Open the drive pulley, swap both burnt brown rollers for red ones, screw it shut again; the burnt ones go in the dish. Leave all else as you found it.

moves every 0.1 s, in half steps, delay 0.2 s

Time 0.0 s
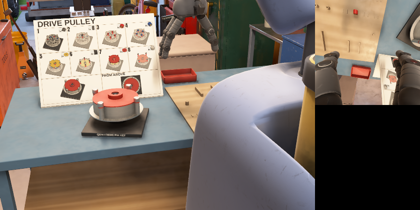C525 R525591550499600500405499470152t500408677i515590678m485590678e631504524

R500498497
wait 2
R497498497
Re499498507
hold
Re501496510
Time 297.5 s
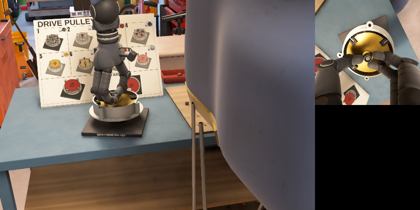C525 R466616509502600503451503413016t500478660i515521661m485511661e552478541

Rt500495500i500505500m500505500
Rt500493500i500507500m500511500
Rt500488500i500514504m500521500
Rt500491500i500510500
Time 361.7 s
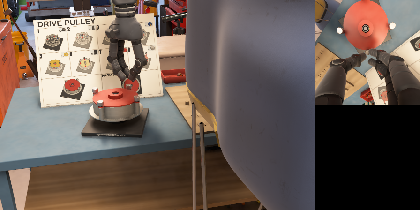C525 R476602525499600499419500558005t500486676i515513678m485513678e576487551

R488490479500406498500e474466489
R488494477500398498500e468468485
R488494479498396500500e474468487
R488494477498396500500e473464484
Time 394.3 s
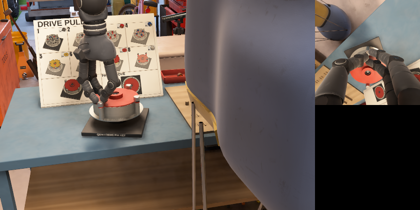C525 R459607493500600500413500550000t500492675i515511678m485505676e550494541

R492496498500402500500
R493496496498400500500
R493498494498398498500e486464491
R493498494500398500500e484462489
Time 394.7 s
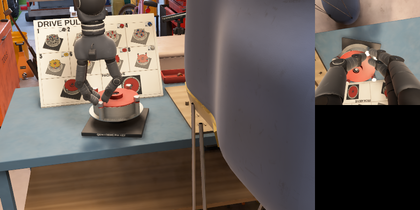C525 R458607493500600501400500491004t500486677i515512678m485512678e548489539

R493498493500398500500e486460489
R496498491498398500500e488464489
R498498491498398500500e486462487
R500496492500398500500t500501500e485458485
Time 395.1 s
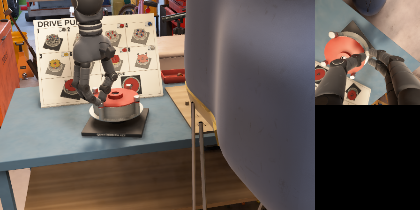C525 R456607492500600501433501426005t500485677i515512678m485513678e545481537

R500498492500398500500e487458485
R502498490498398500500e489460485
R504498491498396500500e487458483
R506498491498394500500e486458481
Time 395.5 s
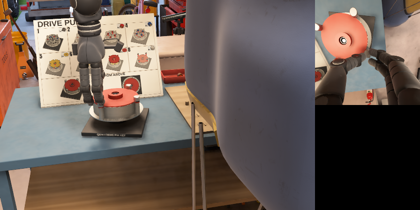C525 R456607491500600501493501400005t500486677i515512678m485513678e541472533

R506496493498394500500e487458481
R505496495500394500500e488456479
R507498495500394500500
R507498495498392500500e487454475
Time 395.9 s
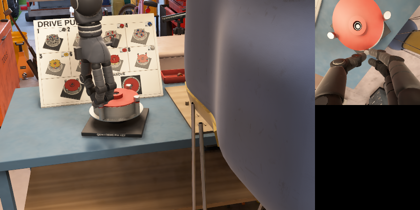C525 R457607489501600500565500424004t500486677i515512678m485513678e538462529

R508498500498394500500
R508496502498394500500
R508496500498394500500e486456471
R508496502498392500500e482454466
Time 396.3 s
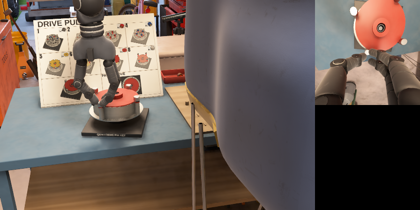C525 R458607489501600501600499502004t500486677i515512678m485513678e534452523

R505498503498394500500e482458466
R503498505500394500500
R503498505500394500500
R503498507498394500500
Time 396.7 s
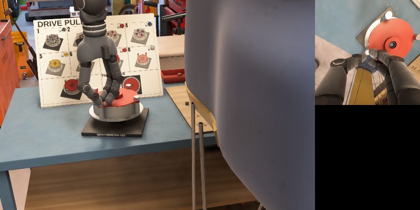C525 R460607490501600500569499572004t500486677i515512678m485513678e530442516

R501498506498394500500e476468456
R499498506498402500500e485482473
R500500502498410500500e503506507
R499500504500426500500e505512513
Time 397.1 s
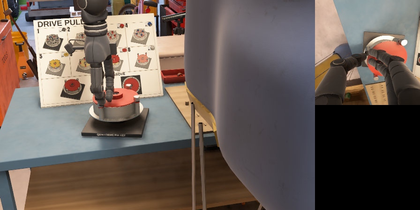C525 R460607491500600501498499600004t500486677i515513678m485513678e526434506

R499500504500458500500
R502498500
hold
hold
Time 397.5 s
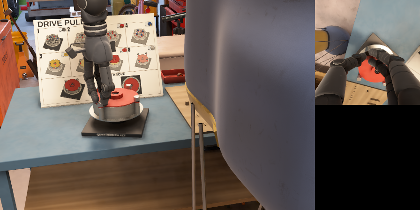C525 R459607492500600500449500586004t500486677i515513678m485513678e525434506

R500500498500502500500t500505500i500496500m500495500e504510511
R500500498500506500500e511520525
R501500496500518500500t500500499i500501500m500495500e521530539
R501500496500534500500t500504498i500498499m500499499e531550557
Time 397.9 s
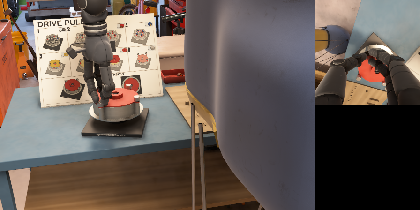C525 R460607492500600500449500586003t500487677i515512678m485512678e526434507

R503500495502554500500t500506497i500496498m500499498e534560562
R504500493502570500500m500499499
R504500491502580500500
R500500490502590500500
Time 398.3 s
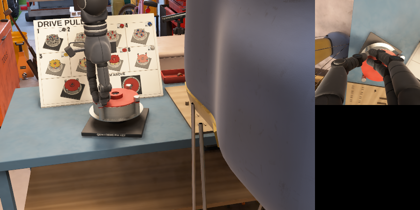C525 R460607492500600500470500596000t500489676i515511678m485508677e532442517

R500500488500600500500t500503499
R498502487500604500500i500496499m500499499
R498502489502604500500t500504499m500498499
R498502489502604500500t500504498i500494498m500497499e510548522
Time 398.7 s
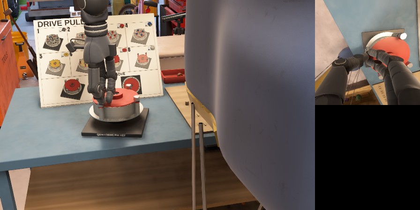C525 R460607491500600500534500594000t500492675i515511677m485507677e536451525

R496502491500606500500t500505498m500497499
R496502491500606500500t500506498i500494498
R495502493500604498500t500507497i500493497m500497498
R495502493500604498500
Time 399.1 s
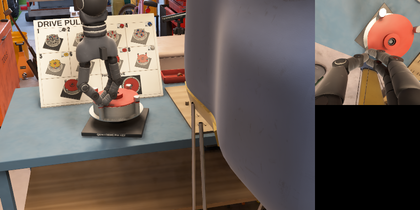C525 R459607490499600501585500553000t500492675i515511678m485506676e540461530

R493502494500606500500t500508496i500492497m500496498e507548514
R495502497502604500500t500509496
R495502497500600500500t500510495i500491496m500495498e504540509
R496502499500596500500t500511495i500490496e505528507
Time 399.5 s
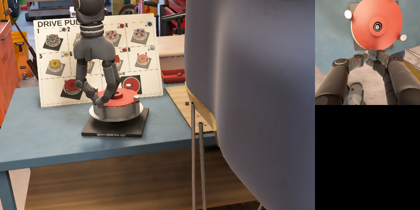C525 R458607489500600500598500479000t500492675i515511678m485505676e542471534

R496502499500592500500m500495498
R498502500500594500500t500512494m500495498
R498502500500600500500e512544513
R500502502502604500500
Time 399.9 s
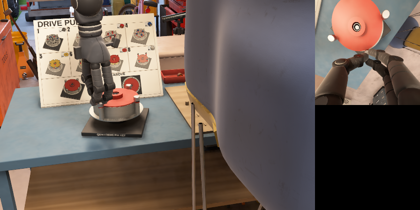C525 R456607490500600501553500415000t500492675i515510678m485504675e543477535

R500502502502606500500
R502502502500604500500
R504502501500602500500e514540511
R504502501502602500500
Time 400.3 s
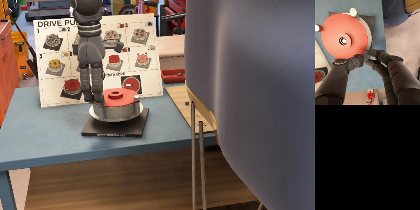C525 R456607492500600501482501402000t500492675i515510678m485504675e545486538

R504502499502602500500
R506502499500600500500
R507502497500598500500
R507502495500594500500e507528504
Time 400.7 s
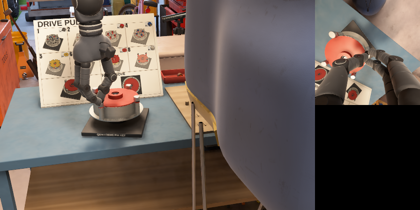C525 R457607493500600501420501440000t500492675i515510678m485504675e548493539

R507502495502592500500e500488502
R506502493502592500500e502488500
R506500493500596500500e507514504
R506502493500584500500e506528501
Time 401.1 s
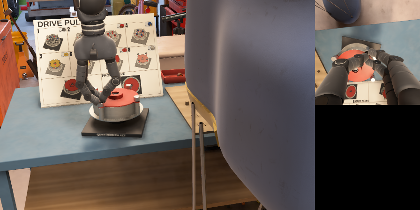C525 R458607494500600500400500496000t500492675i515511678m485504675e550497540

R503502495500548500500i500489495e502522500
hold
hold
hold
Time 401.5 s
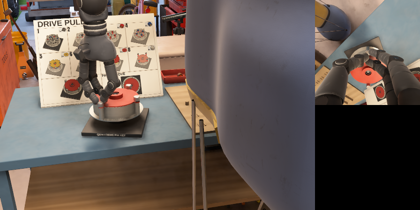C525 R459607493500600500417500556000t500493675i515512678m485504675e551499541

R499500496t500510495e498492500
R498500498500494500500t500504497i500493497m500500499e490470498
R496498497500474500500t500497500i500498499m500506501e490468498
R496498497500452500500t500493502i500501501m500508503
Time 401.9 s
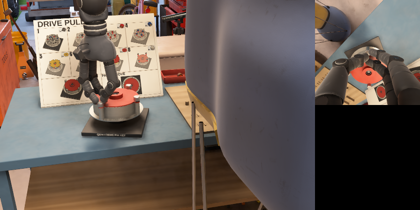C525 R459607493500600500418500557000t500493675i515512678m485504675e551498541

R495498497500428498500t500493503i500502501
R494496499500410498500t500495502
R492496498498402500500t500499500
R493498496498402500500m500501500
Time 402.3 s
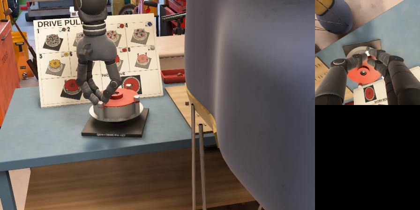C525 R459607493500600501404500527002t500487676i515512678m485511678e549492540

R493500494498402500500e487462491
R493496494500398500500
R495496493500396500500
R496498491498398500500
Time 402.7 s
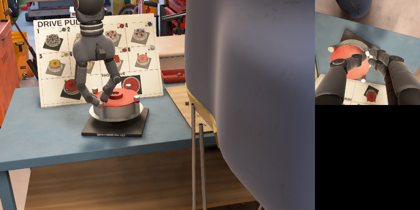C525 R457607493500600500410500456004t500486676i515513678m485513678e546485538

R498498491498398500500e484464487
R500498492500396500500e483458484
R500498490500396500500e487456485
R502498490498398500500e489460485
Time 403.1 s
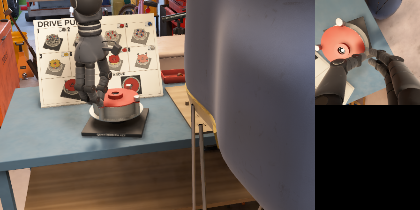C525 R456607492501600500465500406004t500486676i515513678m485513678e543477535

R502496492498398500500e487458483
R504498493498398500500e489456484
R506498491498396500500e489454482
R507498495500396500500
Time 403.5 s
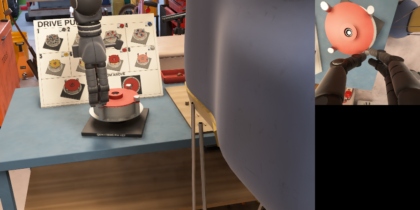C525 R456607490500600501530500405004t500486676i515513678m485513678e539467532

R507498495500396500500
R507498495498398500500
R509500498498398500500e487458475
R508500502498404500500e487460475
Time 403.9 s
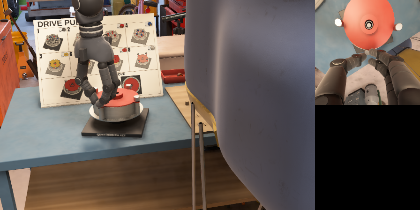C525 R457607489500600501592500461004t500486676i515513678m485513678e536457527

R504498499500438500500e491476484
hold
Ri500499499
hold
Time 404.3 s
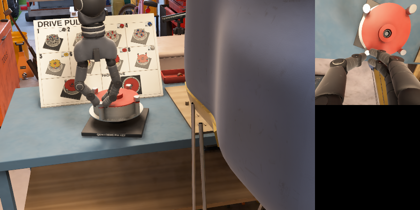C525 R459607489500600501597499524005t500486676i515513679m485513678e533449521

Rt500504500m500495500
R500498498500502500500t500505500e506512509
R500498498500506500500t500499500m500495500e509522516
R500500498500518500500t500504498i500496499m500498498
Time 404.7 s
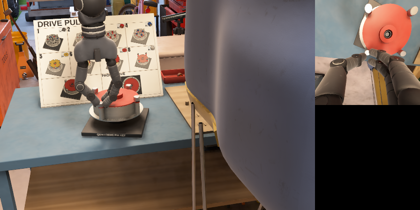C525 R459607489500600501597500525003t500487677i515513678m485512678e533449521

R498500498500536500500m500499498
R496500497500564500500t500505498i500496499m500498499
R495498497502590500500
R492500498502604500500e513550525
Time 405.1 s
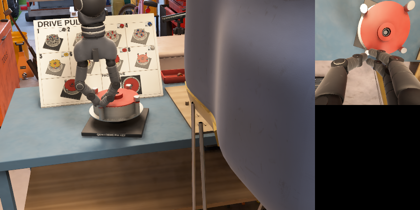C525 R459607489500600500599500511000t500489676i515511677m485507677e535453525

R492500500502606500500e514550523
R493502503500606500500t500503499i500497499m500499499e516552524
R495502503500606500500t500504499m500498499
R497500505502606500500t500505498i500496499
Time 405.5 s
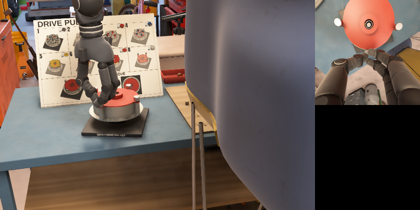C525 R457607489500600500588500452000t500491675i515510677m485506677e538462530

R499502506502606500500m500498499e514552519
R501502506502608500500t500506497i500495498m500497498
R501502504502608500500t500507497i500494498
R503502505500606500500i500493497m500496499e514546513
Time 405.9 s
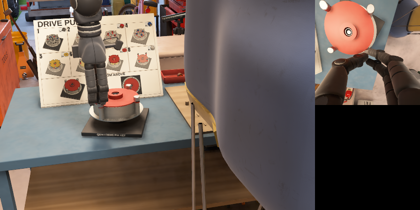C525 R456607491500600500520500402000t500491675i515510677m485506677e542473534

R504502503500604500500t500508497m500496499
R504502503502602500500t500509496i500492497m500496498
R504502501502602500500m500495498
R506502501500602500500t500510495i500491496
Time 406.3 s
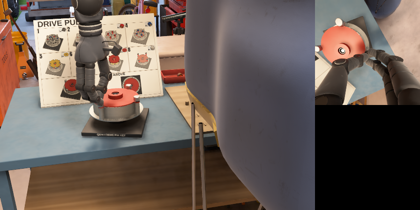C525 R456607492500600500446500416000t500492675i515510678m485504676e545482537

R506502499500602500500t500511495i500490496m500495498
R506502501502604500500
R506502499502602500500i500489495m500494497e507530506
R507502497500600500500t500511495
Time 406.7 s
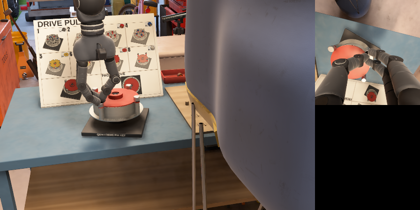C525 R457607493500600500403500474000t500492675i515511678m485504676e549491540

R507502497500598500500
R505502497500570498500
R502502498502532498500
hold
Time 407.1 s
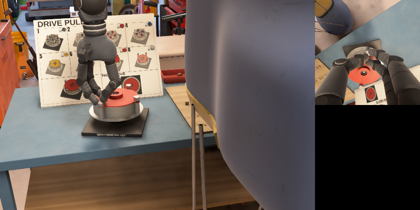C525 R459607493500600500411500545000t500493675i515511678m485504676e551498541

hold
R500498498500500500500
hold
hold
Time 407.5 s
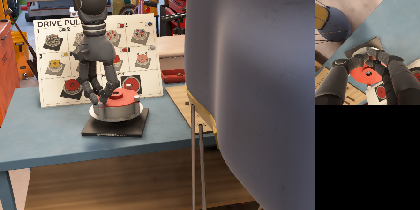C525 R459607493500600500418500557000t500493675i515511678m485504676e551499541

hold
hold
R500498498
hold
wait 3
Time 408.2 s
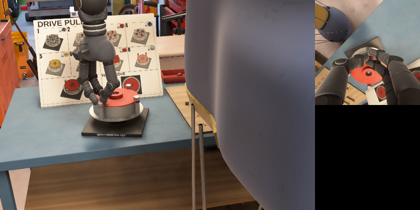C525 R459607493500600500418500557000t500493675i515511678m485504676e551499541

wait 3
Rt500510495i500489495
Rt500506497i500492497m500498499
Rt500498500i500498499m500505501
Rt500493502i500501500m500508502
Ri500502500m500507502
Rt500494502
hold
Rt500499500
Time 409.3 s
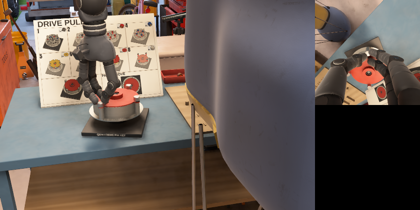C525 R459607493500600500418500557001t500488676i515512678m485510678e551499541

R498496498m500501500
R498486498e498468500
R500476500500498500500
R500472500500492500500
R500478500500480500500
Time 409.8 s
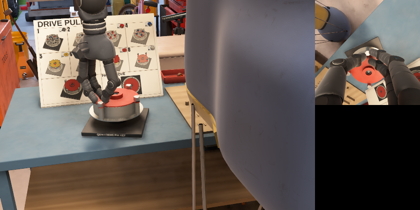C525 R459605493500600500418500557005t500486677i515513678m485513678e551497541

R499482506500454500500
R496488509500428500500
R495490513500412498500
R496492511500406498500e496466497
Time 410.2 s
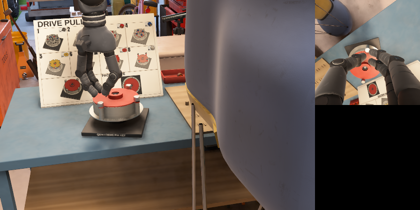C525 R459601494500600500406500535005t500486677i515513678m485513678e551491541

R496494511498402500500e500460498
R496496511498402500500
R495494513500402500500
R495494513500402500500
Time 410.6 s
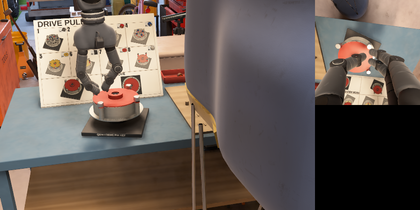C525 R458600497500600500406500467005t500486677i515513678m485513678e550484540

R496496511498402500500e495462493
R498498512498402500500e494458491
R496496511500402500500
R498496512500404500500
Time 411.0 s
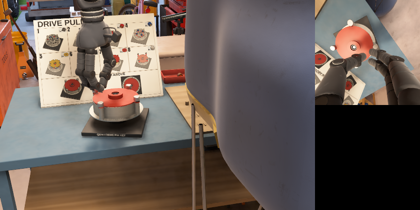C525 R457600500500600500451500413005t500486677i515513678m485513678e549476539

R498496512500404500500
R498498512498402500500e491460486
R498498512498402500500e491456484
R498496512500402500500e487458481
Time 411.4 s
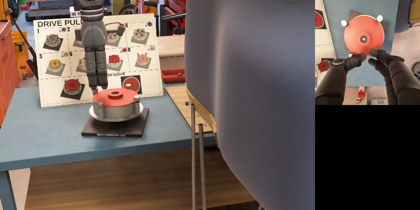C525 R456600503500600501512501401005t500486677i515513678m485513678e547467536

R498496512500400500500e489460482
R497496514500400500500e486460479
R499498514498398500500e488460479
R499496514498398500500e486460477
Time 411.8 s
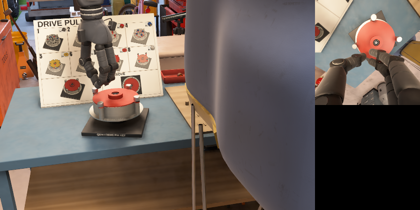C525 R456600506501600500581500441005t500486677i515513678m485513678e545457532

R497496516500398500500e485460474
R497498514500398500500e481462472
R497498514498398500500e482462470
R499498516498398500500e480462467
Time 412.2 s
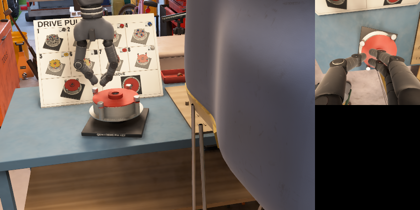C525 R455600510501600501599499513005t500486677i515513678m485513678e541448526

R499498516500396500500e478464465
R499498516500394500500e475466462
R497498516498392500500e471470460
R497498516498396500500e475472462
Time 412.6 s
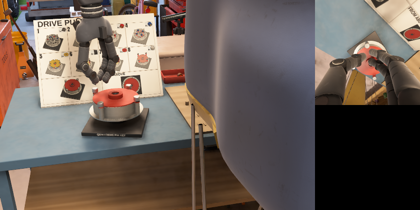C525 R455600513501600501563499578005t500486677i515513678m485513678e536439519

R497500514498400500500e473478462
R500500512500416500500e481488474
R498502508500444502500e496506499
R499502504500468502500e507514516
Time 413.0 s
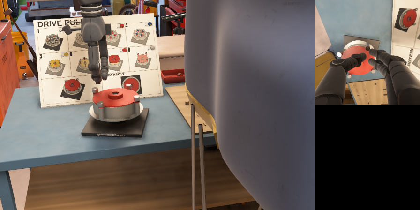C525 R454600517501600500493500600005t500486677i515513678m485513678e530432509

R502500502
hold
hold
hold
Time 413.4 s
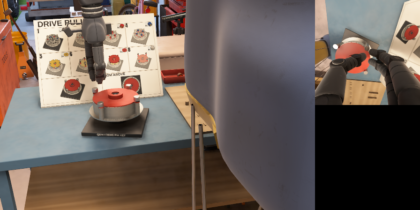C525 R454601518500600500472500596005t500486677i515513678m485513678e530432510

hold
hold
R498502498500494500500e498514508
R496506497500486500500e499522514
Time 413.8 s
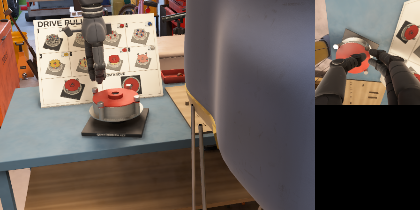C525 R454601518500600501472499596005t500486677i515513678m485513678e530432510

R493514496500476500500e498532518
R491522496500470500500e496538520
R495522495500478498500e498538520
R499518496500490498500e500532518
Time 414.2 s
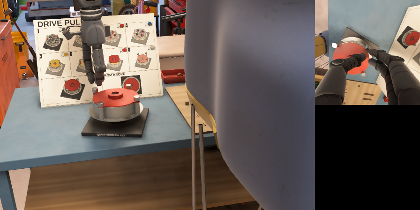C525 R453603517500600500463500593005t500486677i515513678m485513678e530435512

hold
hold
hold
hold
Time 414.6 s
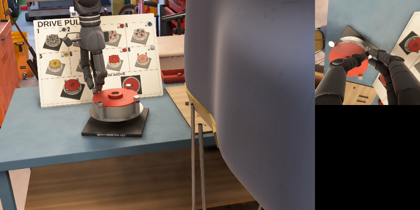C525 R452607517501600500454500589005t500485677i515513678m485513678e530441515

R500500498t500504500i500496500m500496500e506514511
R500500498500506502500t500505500i500495500m500495500e514522523
R503500496500520502500t500502500i500499500m500495500e522534535
R503500496500534500500t500503499i500498499m500499499e531548547
